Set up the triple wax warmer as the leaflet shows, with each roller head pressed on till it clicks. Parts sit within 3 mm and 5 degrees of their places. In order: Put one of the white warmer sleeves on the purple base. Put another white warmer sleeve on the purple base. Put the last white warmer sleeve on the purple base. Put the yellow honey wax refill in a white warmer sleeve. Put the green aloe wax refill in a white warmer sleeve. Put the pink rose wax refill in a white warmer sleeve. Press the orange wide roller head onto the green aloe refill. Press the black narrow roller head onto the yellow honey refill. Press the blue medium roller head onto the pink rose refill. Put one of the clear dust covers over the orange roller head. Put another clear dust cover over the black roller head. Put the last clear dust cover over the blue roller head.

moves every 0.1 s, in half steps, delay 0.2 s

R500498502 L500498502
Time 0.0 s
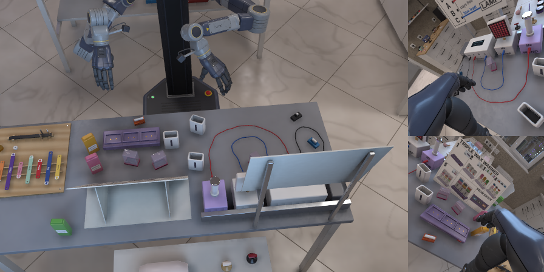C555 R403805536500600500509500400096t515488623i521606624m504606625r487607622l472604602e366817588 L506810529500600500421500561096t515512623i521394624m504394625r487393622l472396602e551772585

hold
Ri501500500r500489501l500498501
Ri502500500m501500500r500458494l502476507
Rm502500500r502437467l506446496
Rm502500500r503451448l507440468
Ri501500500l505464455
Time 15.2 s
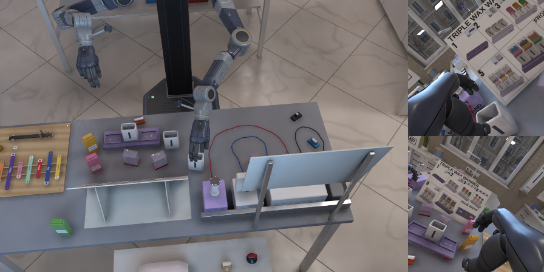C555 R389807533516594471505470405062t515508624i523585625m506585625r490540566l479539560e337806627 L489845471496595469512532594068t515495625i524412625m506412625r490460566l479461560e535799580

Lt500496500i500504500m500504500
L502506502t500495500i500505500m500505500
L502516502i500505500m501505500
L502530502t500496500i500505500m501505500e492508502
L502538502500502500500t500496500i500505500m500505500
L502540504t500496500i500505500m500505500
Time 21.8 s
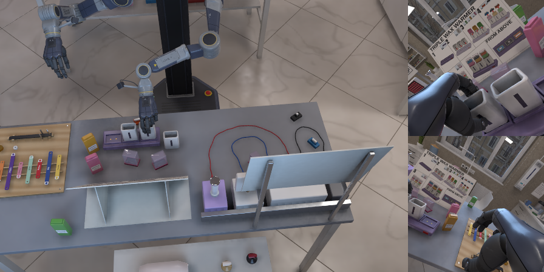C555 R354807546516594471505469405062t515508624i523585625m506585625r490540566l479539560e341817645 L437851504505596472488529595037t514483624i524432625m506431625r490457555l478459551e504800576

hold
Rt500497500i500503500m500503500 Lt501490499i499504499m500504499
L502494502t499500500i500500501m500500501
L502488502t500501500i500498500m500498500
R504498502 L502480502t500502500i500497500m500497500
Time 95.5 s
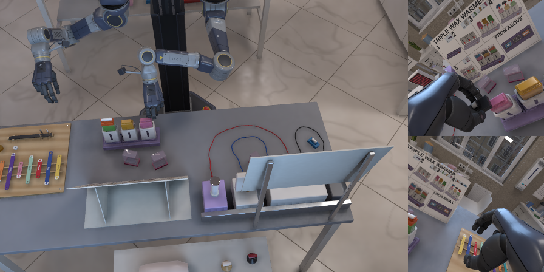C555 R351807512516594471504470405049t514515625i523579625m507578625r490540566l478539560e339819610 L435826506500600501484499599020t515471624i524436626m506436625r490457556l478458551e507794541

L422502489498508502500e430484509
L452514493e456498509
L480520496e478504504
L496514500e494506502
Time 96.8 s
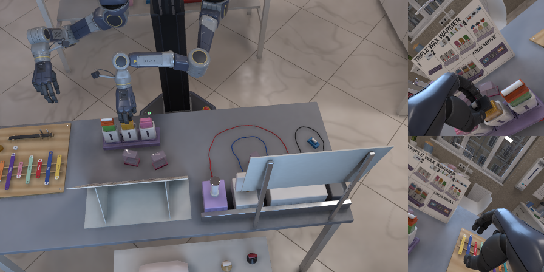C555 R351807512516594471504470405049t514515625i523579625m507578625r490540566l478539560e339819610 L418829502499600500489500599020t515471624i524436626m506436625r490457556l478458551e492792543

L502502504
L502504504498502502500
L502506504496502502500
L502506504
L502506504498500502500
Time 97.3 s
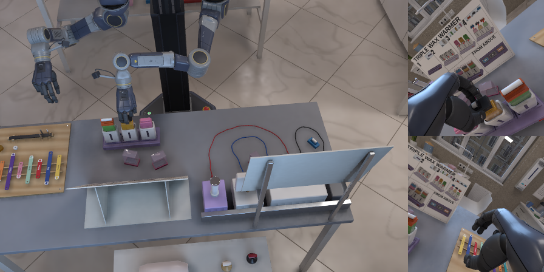C555 R351807512516594471504470405049t514515625i523579625m507578625r490540566l478539560e339819610 L418830502499600499490500599020t515471624i524436626m506436625r490457556l478458551e493793543

L502506504498502502500
L502506504
L502508502498500500500
L502510502
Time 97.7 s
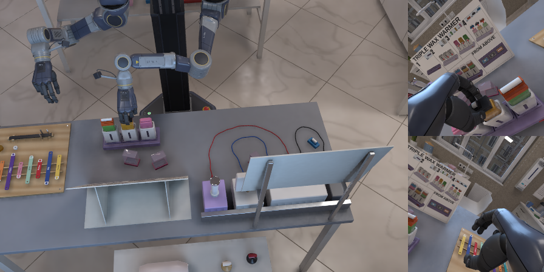C555 R351807512516594471504470405049t514515625i523579625m507578625r490540566l478539560e339819610 L418831503498600498491502600020t515471624i524436626m506436625r490457556l478458551e494794543

L500508502
L502510502
L502514504
L502516504
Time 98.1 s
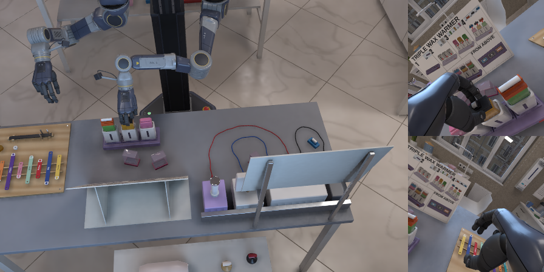C555 R351807512516594471504470405049t514515625i523579625m507578625r490540566l478539560e339819610 L418833503498600497490503599020t515471624i524436626m506436625r490457556l478458551e494795543

L502516502t503473490i498516493
L502518502502500500500
L502518502
hold
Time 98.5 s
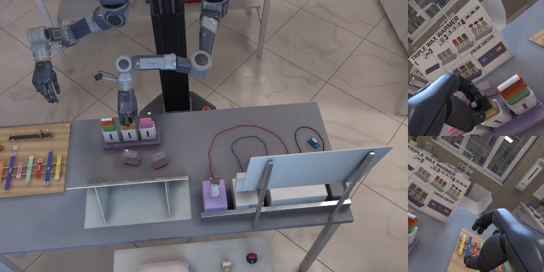C555 R351807512516594471504470405049t514515625i523579625m507578625r490540566l478539560e339819610 L418834502498600497490503599020t515472624i524437625m506437625r490457556l478458551e494796543

L502514504
L502508504
L502502504
L502502504
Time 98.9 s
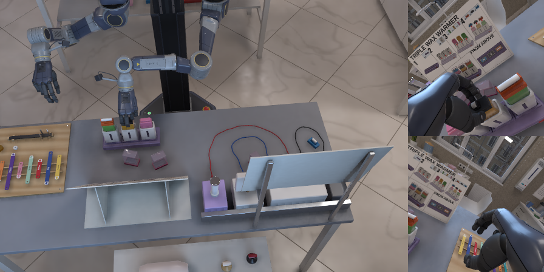C555 R351807512516594471504470405049t514515625i523579625m507578625r490540566l478539560e339819610 L418834503498600497490503599020t515472624i524437625m506437625r490457556l478458551e494796543

L502502504
hold
hold
Lt502478494i498511497m500510496
Lt501493498i499504499m500504499
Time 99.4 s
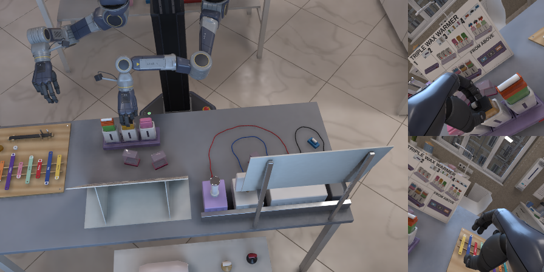C555 R351807512516594471504470405049t514515625i523579625m507578625r490540566l478539560e339819610 L418834503498600497490503599020t515472624i524437625m506437625r490457556l478458551e494796543

Lt500501500i500499500m500499500
Lt500502500i500498500m500498500
Lt500503500i500497500m500497500
Lt500504500i500496500m500496500
Lt500510500i500488500m500488500r500502504l501502502
Lt500512500i500486500m500486500r500501503l500501502
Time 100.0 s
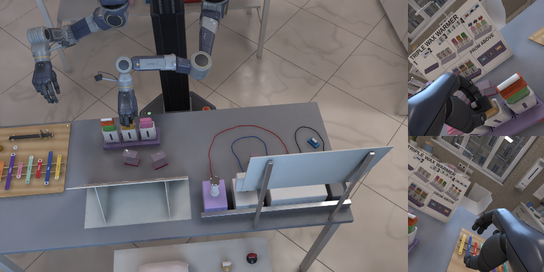C555 R351807512516594471504470405049t514515625i523579625m507578625r490540566l478539560e339819610 L418835503498600497490502599027t515476624i524434625m506434625r490457556l478458551e494796543

Lt500509500r500502506l500502505
Lm500495500r500500504l500501504
Lt500501500r500500504
Lr500500502l501500502
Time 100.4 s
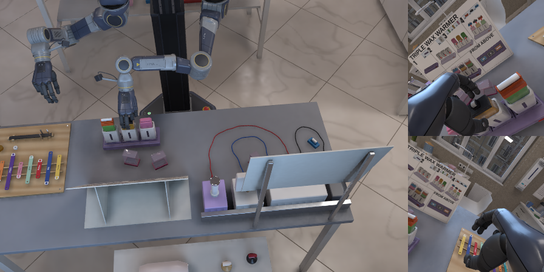C555 R351807512516594471504470405049t514515625i523579625m507578625r490540566l478539560e339819610 L418835503498600497490502599052t515487624i524420625m506420625r490459561l478460555e494796543

Lr500500502
L502496502r500500502l500500502
hold
L502490502r500501501l500500501
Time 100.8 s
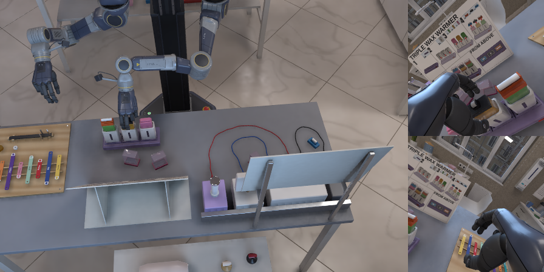C555 R351807512516594471504470405049t514515625i523579625m507578625r490540566l478539560e339819610 L418835503498600497490502599054t515488624i524419625m506419625r490459565l479461558e494796543

L502484502r500501501
L502480504
L502476504
L502464502e496474496
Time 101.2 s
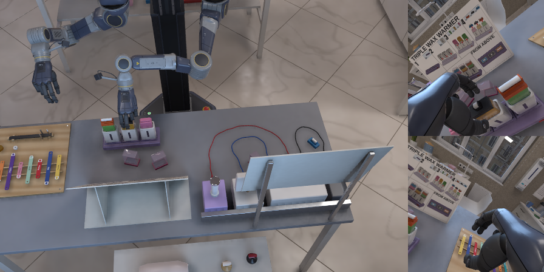C555 R351807512516594471504470405049t514515625i523579625m507578625r490540566l478539560e339819610 L418832503498600497490502599054t515488624i524419625m506419625r490460566l478461559e494795543

L500452502
L502448502
L502450502
L502460502
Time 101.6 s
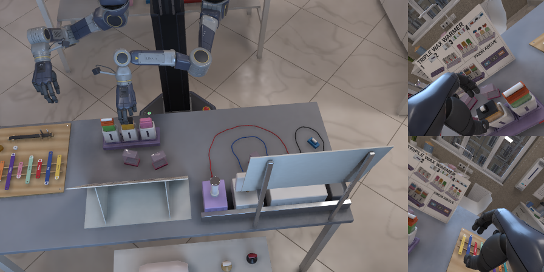C555 R351807512516594471504470405049t514515625i523579625m507578625r490540566l478539560e339819610 L418823503498600497490502599054t515488624i524419625m506419625r490460566l478461559e493789542

L502474504
L502488502
hold
L502498502
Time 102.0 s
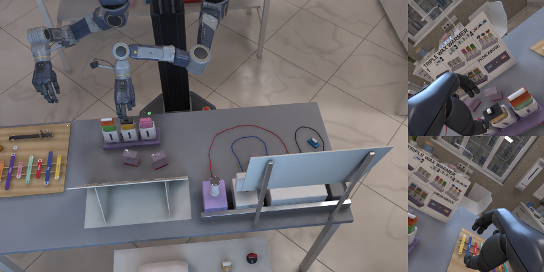C555 R351807512516594471504470405049t514515625i523579625m507578625r490540566l478539560e339819610 L418817503498600498490502600054t515488624i524419625m506419625r490460566l478461559e492786542

hold
B500501499
B499508495
B498521487
B498536477
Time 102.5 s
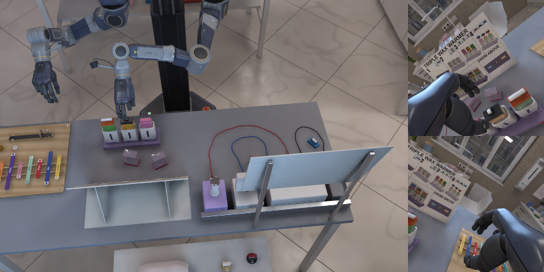C555 R351808514516594471503470405049t514515625i523579625m507578625r490540566l478539560e340819611 L417817503498600498491502600054t515488624i524419625m506419625r490460566l478461559e493786542

B497547470
B496555466
B496557464
B497555464
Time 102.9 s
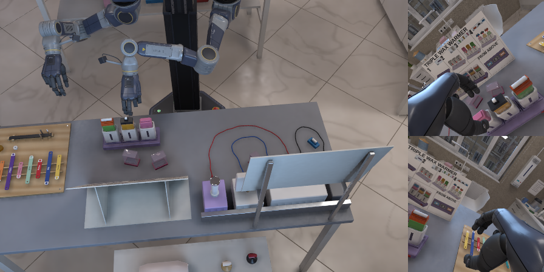C555 R364807527513594469494470405049t514515625i523579625m507578625r490540566l478539560e358819623 L429816511497600498501502600054t515488624i524419625m506419625r490460566l478461559e505786542

B497549468
B498539475
B498525484
B499511493
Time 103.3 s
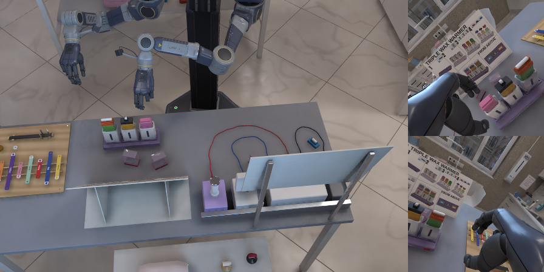C555 R375807538510594468486470406049t514515625i523579625m507578625r490540566l478539560e380819635 L438816516497600498510502599054t515488624i524419625m506419625r490460566l478461559e517786541

hold
hold
hold
hold
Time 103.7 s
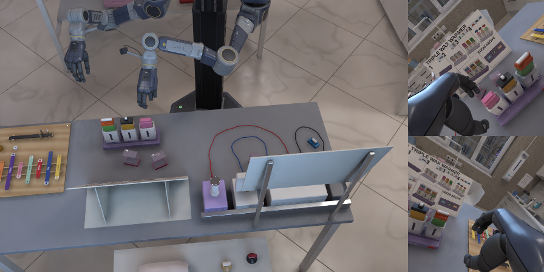C555 R374808539510594468485470406049t514515625i523579625m507578625r490540566l478539560e383819637 L437817516497600498510502599054t515488624i524419625m506419625r490460566l478461559e518786540

hold
hold
hold
hold
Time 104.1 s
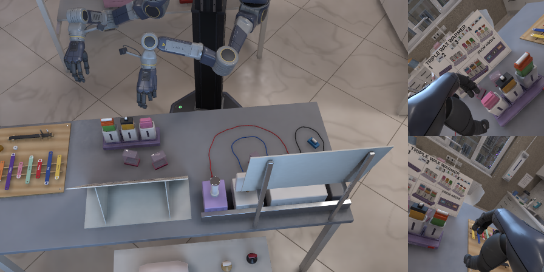C555 R375807539510594468485470406049t514515625i523579625m507578625r490540566l478539560e383819637 L438816516497600498510502599054t515488624i524419625m506419625r490460566l478461559e519786540

L516502500
L536504500500502500500
L558508497500506500500
L578514495500510500500
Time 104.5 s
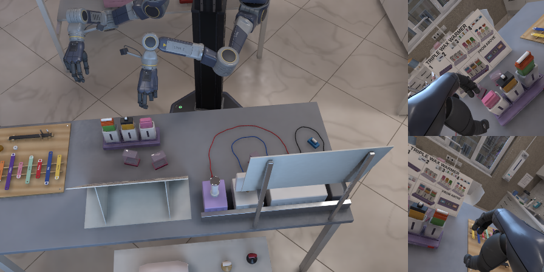C555 R374807539510594468485470406049t514515625i523579625m507578625r490540566l478539560e383819637 L443817516497600498512502599054t515488624i524419625m506419625r490460566l478461559e522788539

L592516493500512500500e594524479
L600518493502512500500e604524485
L602520493502512498500e604530495
L602520493500512498500e606532505
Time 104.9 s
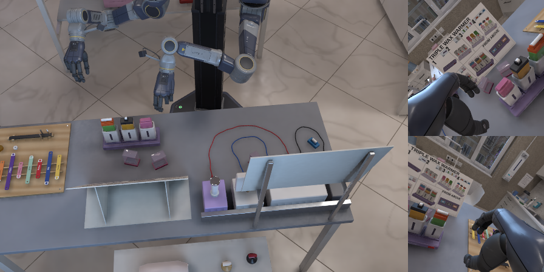C555 R375807539510594468485470406049t514515625i523579625m507578625r490540566l478539560e383819637 L460821514497600498519502598054t515488624i524419625m506419625r490460566l478461559e542793535

L604518491500514500500e610528515
L604520491502514500500e610528525
L604520493502512498500e608530535
L604520493500512498500e603528545
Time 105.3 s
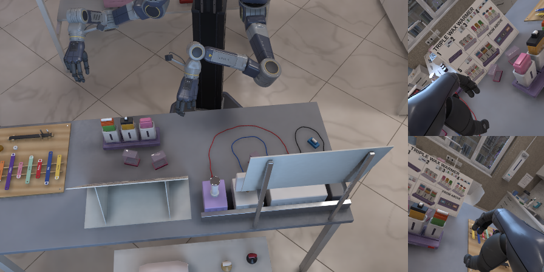C555 R375807539510594468485470406049t514515625i523579625m507578625r490540566l478539560e383819637 L486826512497600499530502595054t515488624i524419625m506419625r490460566l478461559e567800538

L602518493500514498500e601528555
L602518493502514500500e595528565
L604520491500512500500e589526573
L604520491500512498500
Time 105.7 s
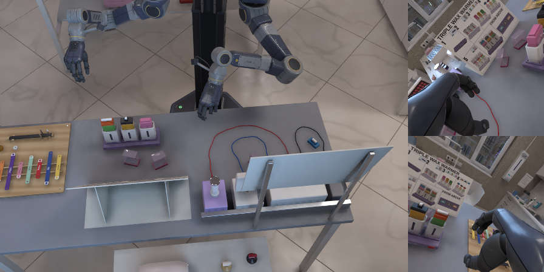C555 R375807539510594468485470406049t514515625i523579625m507578625r490540566l478539560e383819637 L508830510498600499540502592054t515488624i524419625m506419625r490460566l478461559e590807550

L604520493500512498500
L602518493500512500500
R502498502 L602520491500514500500e549514581
L604520491500514500500
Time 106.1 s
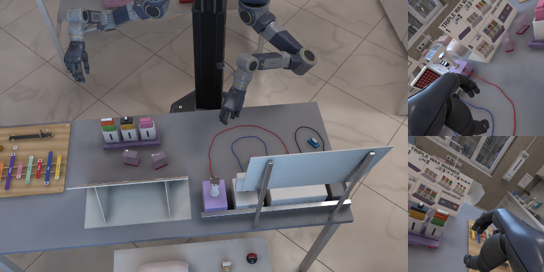C555 R375807539510594468485470406049t514515625i523579625m507578625r490540566l478539560e383819637 L531835508498600499548502588054t515488624i524419625m506419625r490460566l478461559e605813569

L604520491500512498500
L602520493500512498500
L602518493500514498500
L602518491500514500500e514500542
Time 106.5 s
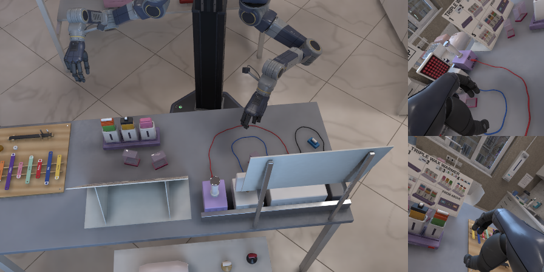C555 R375807539510594468485470406049t514515625i523579625m507578625r490540566l478539560e383819637 L554840506499600499557501582054t515488624i524419625m506419625r490460566l478461559e612816585

L602520491502512500500e512496532
L604520493500512498500e508496524
L602520493500514498500e506496516
L602520493500514498500e506492508
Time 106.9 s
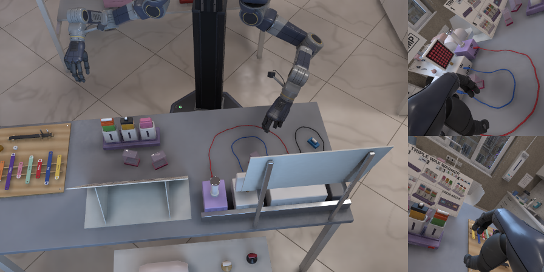C555 R375807539510594468485470406049t514515625i523579625m507578625r490540566l478539560e383819637 L576844504499600500565501576054t515488624i524419625m506419625r490460566l478461559e615816593

L602520491500514498500
L602522491500514498500
L598526493500512498500
L596526493500512498500e502482478
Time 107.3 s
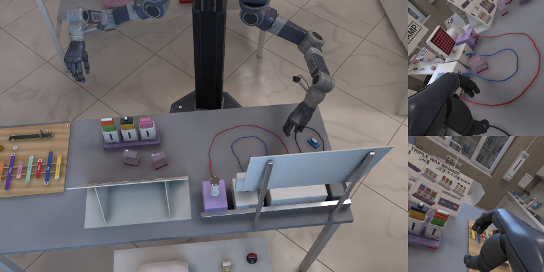C555 R375807539510594468485470406049t514515625i523579625m507578625r490540566l478539560e383819637 L599849502499600500572500569054t515488624i524419625m506419625r490460566l478461559e615814593

L588528493498512498500e502480472
L572530495498510498500e498486470
L544530497e496494478
L520526500500502500500
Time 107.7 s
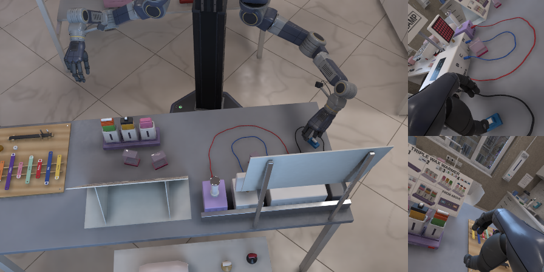C555 R375807539510594468485470406049t514515625i523579625m507578625r490540566l478539560e383819637 L617856501500600500577500563054t515488624i524419625m506419625r490460566l478461559e615811587

L506516502
hold
L500498502500500498500
hold
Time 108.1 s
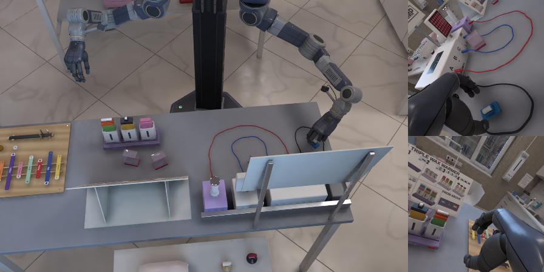C555 R375807539510594468485470406049t514515625i523579625m507578625r490540566l478539560e383819637 L618859500499600500578500563054t515488624i524419625m506419625r490460566l478461559e615811585

hold
hold
L498500502
L496498502
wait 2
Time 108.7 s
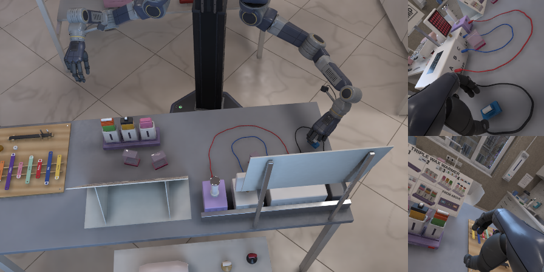C555 R375807539510594468485470406049t514515625i523579625m507578625r490540566l478539560e383819637 L618859500500600500578500563054t515488624i524419625m506419625r490460566l478461559e615811586

hold
L500508504t500495500i500505500m500505500
L500516504
L502526502t500495500i500505500m500505500
L502534502t500496500i500504500m500505500
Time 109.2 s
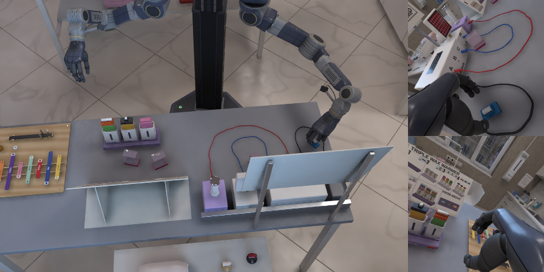C555 R375807539510594468485470406049t514515625i523579625m507578625r490540566l478539560e383819637 L618861501500600500578500563046t515484624i524423625m506423625r490460566l478461559e614812586

L500538502t500496500i500504500m500505500
L498536502t500496500i500504500m500505500
L500526502t500496500i500504500m500505500
L500518502t500496500i500504500m500505500
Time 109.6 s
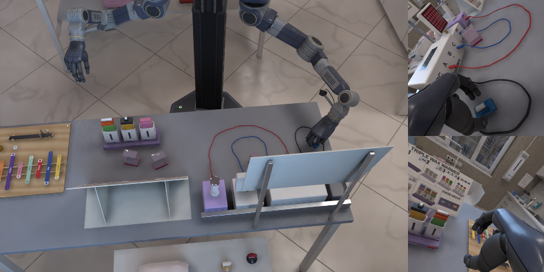C555 R375807539510594468485470406049t514515625i523579625m507578625r490540566l478539560e383819637 L618868501500600500578500563037t515480625i524427625m506428625r490460566l478461559e612815585

Lt500495500i500504500m500505500
Lt500495500i500504500m500505500
Lt500495500i500504500m500505500
Lt499498500i500504500m500502500
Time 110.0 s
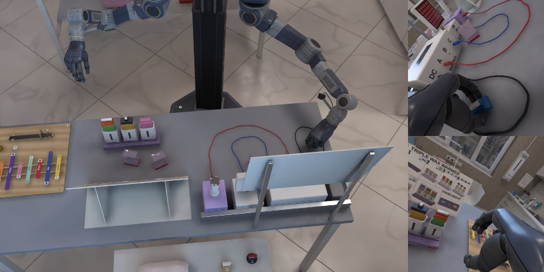C555 R375807539510594468485470406049t514515625i523579625m507578625r490540566l478539560e383819637 L618871501500600500578500563027t515475625i524433625m506434625r490460566l478461559e612816585

Lt499500499i500504500m500500499
Lt500493498i500501499m500503498
Lt502481495i499505498m500509497r500500498l501500498
Lt503472491i498510497m499513495r500500497
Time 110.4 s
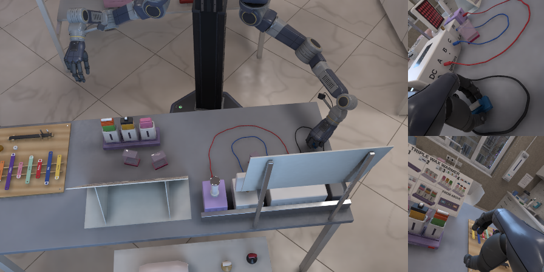C555 R375807539510594468485470406049t514515625i523579625m507578625r490540566l478539560e383819637 L618871501500600500578500563024t515475625i524436625m506436625r490460566l478461559e612816585

Lt503471490i498513496m499515494r500500497l501500497
Lt503473490r500500497
Lr500500497l500500498
Lr500500497l500500498
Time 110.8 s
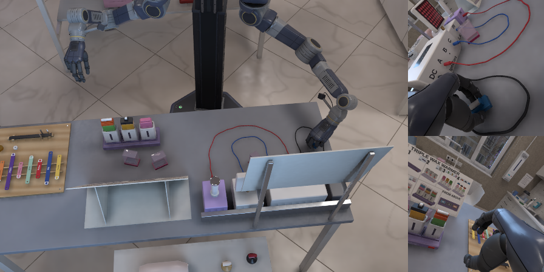C555 R375807539510594468485470406049t514515625i523579625m507578625r490540566l478539560e383819637 L618871501500600500578500563020t516471624i523436625m506436625r490460562l479461556e612816585

L500496502r500500497l500499498
L500484502
L494470502500498500500t502473490r500499497l500499498
L470456502500494500500e512494522
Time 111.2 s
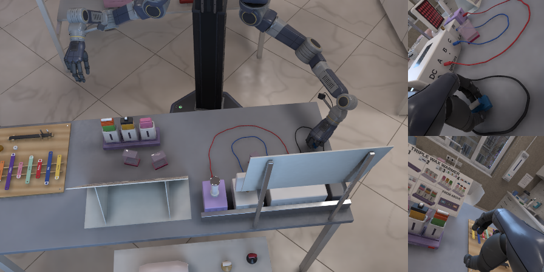C555 R375807539510594468485470406049t514515625i523579625m507578625r490540566l478539560e383819637 L618870501500600500578500563020t516471624i524436625m506436625r490460559l479460554e612815585

L442450503500490500500e512498532
L420454505500486500500r499499499l500499499
L404460505500484500500
L398466503500484502500
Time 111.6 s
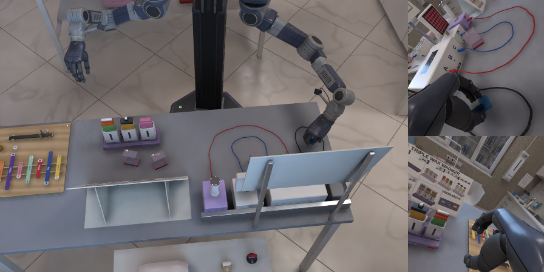C555 R375807539510594468485470406049t514515625i523579625m507578625r490540566l478539560e382819637 L606860501500600500573500568020t516471624i524436625m506436625r490459557l478459552e614816591

L396470503500484502500r500498499l500500499e496510510
L396474505500484500500e498504504
L396476505500484500500e496504494
L394476505500484502500e494504482
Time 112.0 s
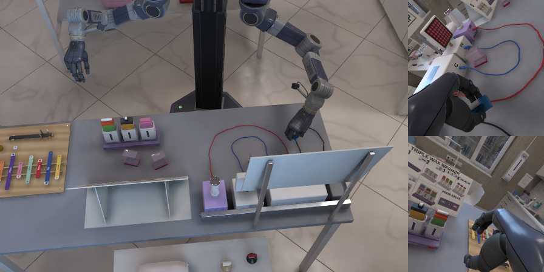C555 R375807539510594468485470406049t514515625i523579625m507578625r490540566l478539560e383819637 L584854501501600500564499577020t516471624i524436625m506436625r490457556l478458551e613818594

L394476503500484502500e492502472
L396476503500484502500e490500462
L396476503500482502500e485496452
L396476505500482500500
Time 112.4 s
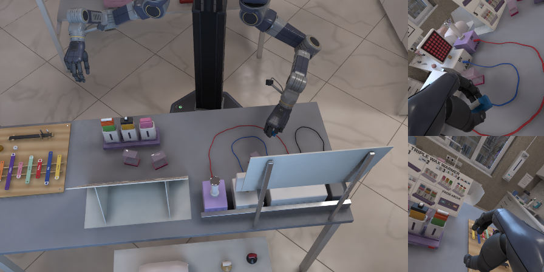C555 R375807539510594468485470406049t514515625i523579625m507578625r490540566l478539560e382819637 L560849502500600500554500584020t516471624i524436625m506436625r490457556l478458551e611819588

L396476505500484500500
L396478505500484500500
L396478505500482500500e455486419
L396476505500482502500e447482417
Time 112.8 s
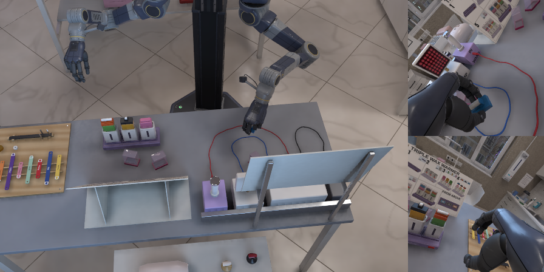C555 R375807539510594468485470406049t514515625i523579625m507578625r490540566l478539560e383819637 L537844502500600500543500590020t516471624i524436625m506436625r490457556l478458551e605817573

L396476503498484502500e435480415
L396476503498484500500e423480417
L396476505500484500500e413476421
L396476505500484500500e405474429
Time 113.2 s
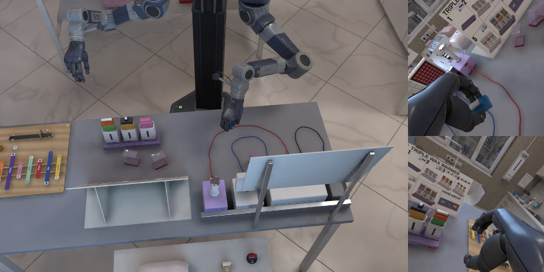C555 R375807539510594468485470406049t514515625i523579625m507578625r490540566l478539560e382819637 L516839503500600500533500595020t516471624i524436625m506436625r490457556l478458551e591813555

L398476505500484502500e399472439
L398476505500484502500e393472449
L398476505500482500500e387470457
L398478505498484500500e386464467
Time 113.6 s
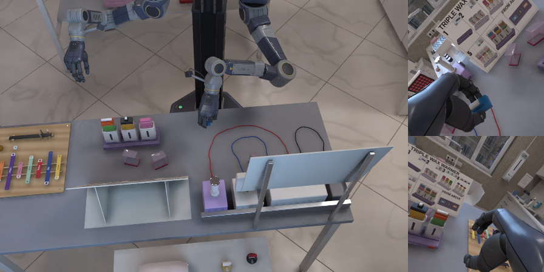C555 R375807539510594468485470406049t514515625i523579625m507578625r490540566l478539560e383819637 L490833503500600500519500598020t516471624i524436625m506436625r490457556l478458551e569807541

L396478505498484500500
L398476503500484500500
L398478505500484502500
L396480505498484502500e384462513
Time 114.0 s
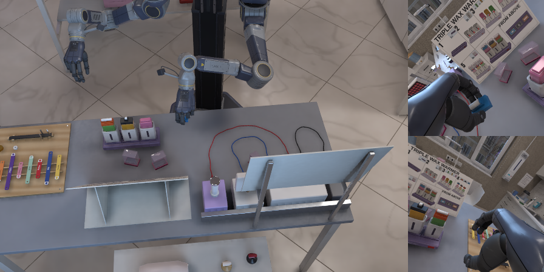C555 R375807539510594468485470406049t514515625i523579625m507578625r490540566l478539560e382819637 L467829503501600500506500600020t516471624i524436625m506436625r490457556l478458551e544800536

L398484505498484500500e386456523
L406490505498486500500
L420498503498490502500
L450510503498494502500
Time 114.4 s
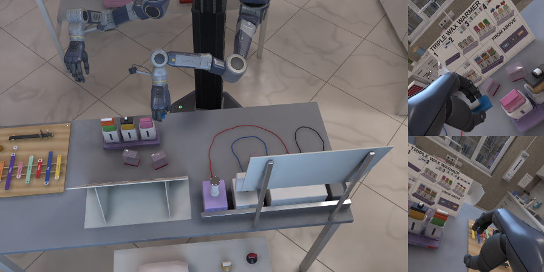C555 R375807539510594468485470406049t514515625i523579625m507578625r490540566l478539560e382819637 L446826504501600500495500600020t516471624i524436625m506436625r490457556l478458551e518791541

L480518502500496502500
L498516500t501473490i498514495
hold
L502498502498500500500
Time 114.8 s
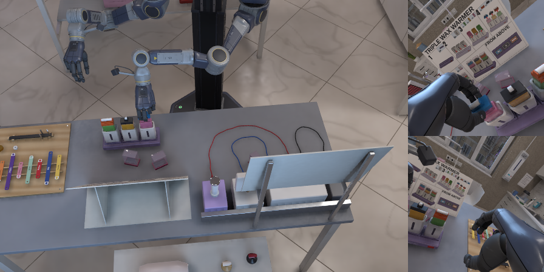C555 R375807539510594468485470406049t514515625i523579625m507578625r490540566l478539560e382819637 L436828504500600501490499599020t516471624i523436625m506436625r490457556l478458551e511791545

L502498502
hold
L504502502
L504504504500500502500
